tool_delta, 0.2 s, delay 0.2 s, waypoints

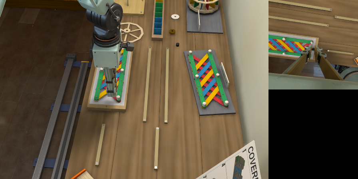R -87 985 927, 2 100 0, -8 0 -100, 13. Camera 1079, 0 73 69, 100 0 0

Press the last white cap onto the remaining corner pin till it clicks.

R456492506500498500487
